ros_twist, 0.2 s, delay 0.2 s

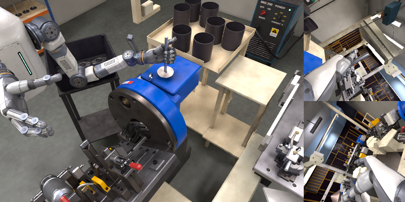R 517 -56 1529, 80 60 9, 60 -78 -18, 96, tips 15 -12 123, 21 106 124, 4 106 125, -13 107 122, -28 104 102. L 457 482 1275, 94 -24 24, -23 -97 -7, 0, tips 64 -97 79, 22 -45 69, 5 -46 65, -12 -44 60, -29 -44 57. Camera 893 -164 1887, -44 50 -75, 77 63 -3

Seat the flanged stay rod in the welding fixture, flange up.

right_twist: {linear: {x: 0.000, y: 0.000, z: 0.000}, angular: {x: 0.00, y: 0.00, z: 0.00}}
right_gripper: {position: 0.096}
right_thumb: {thumb_x: 0.000, thumb_y: 0.000, thumb_z: 0.000}
right_index: {index_x: 0.000, index_y: 0.000, index_z: 0.000}
right_middle: {middle_x: 0.000, middle_y: 0.000, middle_z: 0.000}
right_ring: {ring_x: 0.000, ring_y: 0.000, ring_z: 0.000}
right_little: {little_x: 0.000, little_y: 0.000, little_z: 0.000}
left_twist: {linear: {x: -0.001, y: -0.004, z: 0.027}, angular: {x: 0.00, y: 0.00, z: 0.00}}
left_gripper: {position: 0.000}
left_thumb: {thumb_x: 0.000, thumb_y: 0.000, thumb_z: 0.000}
left_index: {index_x: -0.003, index_y: 0.005, index_z: -0.006}
left_middle: {middle_x: 0.000, middle_y: 0.000, middle_z: 0.000}
left_ring: {ring_x: 0.000, ring_y: 0.000, ring_z: 0.000}
left_little: {little_x: 0.000, little_y: 0.004, little_z: -0.005}
